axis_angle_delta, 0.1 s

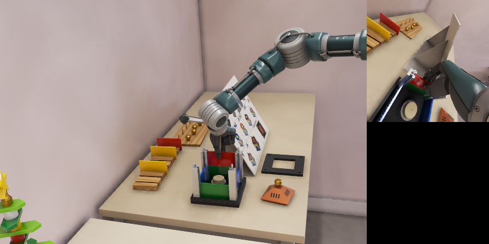R 363 -636 119, -4 -4 -100, -75 -66 6, 2, tips 16 37 124, 25 54 125, 6 54 126, -10 43 56, -22 41 51. Base. Camera 1045 358 714, -45 -82 -36, -85 51 -9

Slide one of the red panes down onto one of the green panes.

position: -0.1 0.0 -0.1; rotation: -0.24 0.93 -0.28 0.1; gripper: 0.5; thumb: 0.0 -0.1 0.0; index: 0.0 0.2 0.0; middle: 0.0 0.2 0.0; ring: 0.0 0.0 0.0; little: 0.0 0.0 0.0
base: 0.0 0.0 0.0
